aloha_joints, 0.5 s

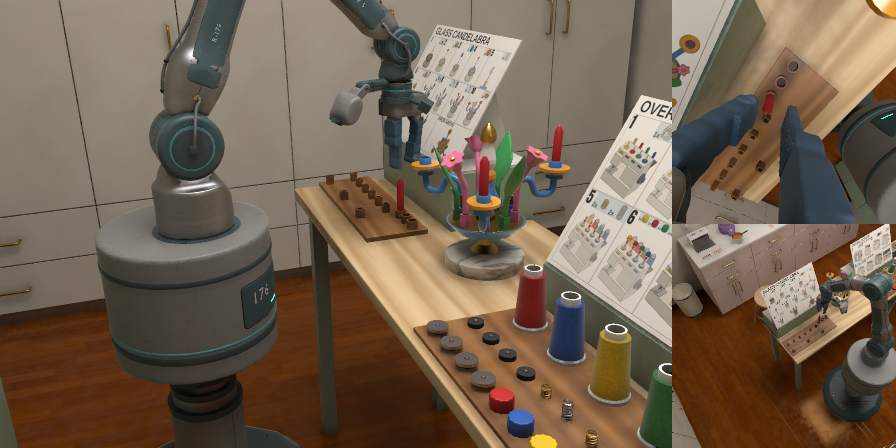R joints -42 17 118 0 46 -103, 366 296 909, -1 -1 -100, -58 -81 1, 29. Torso joints 90. Base. Camera 735 -1112 1330, -32 88 -36, 94 33 -5
[-0.726, 0.290, 2.061, -0.007, 0.799, -1.790, 0.33, 0.090, 0.000, 0.000, 0.000]

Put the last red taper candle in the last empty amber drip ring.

[-0.770, 0.335, 2.048, -0.007, 0.765, -1.747, 0.33, 0.090, 0.000, 0.000, 0.000]
